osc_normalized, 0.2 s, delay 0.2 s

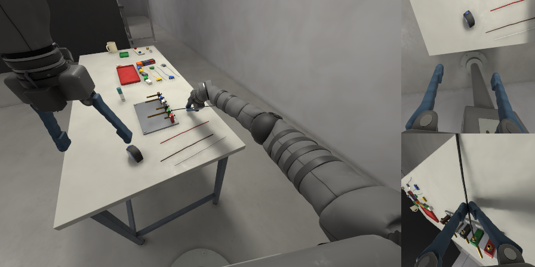R 843 -70 887, 58 30 -76, -77 -11 -63, 4. L 372 185 1165, 0 0 -100, 0 -100 0, 124. Camera 100 -14 1428, 69 -12 -72, -17 -99 0

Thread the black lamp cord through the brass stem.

[-0.040, 0.142, 0.033, -0.084, 0.027, 0.012, 1.00, 0.000, 0.000, 0.000, 0.000, 0.000, 0.000, -1.00]
